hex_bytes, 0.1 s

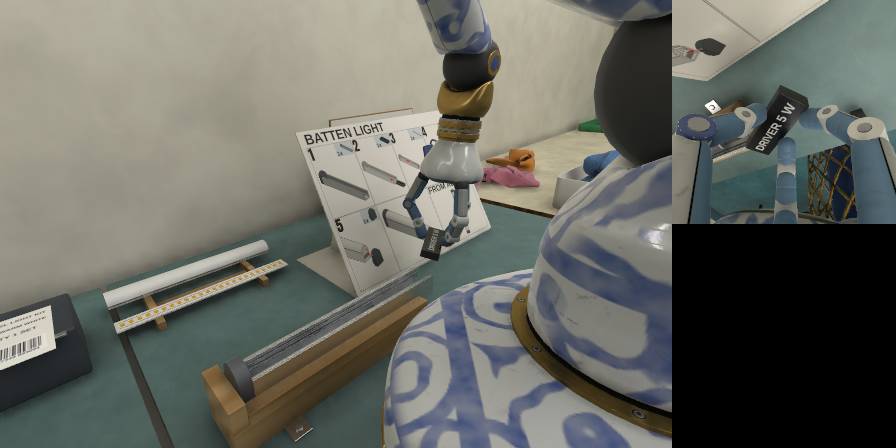R 155 242 524, -12 99 -5, 93 10 -36, 30, tips 0 -26 146, 18 14 145, -17 13 144. Base. Camera 351, -2 38 92, 100 5 0

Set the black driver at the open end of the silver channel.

82A8388657F77EC995E3E800800800800800800800800800800800800
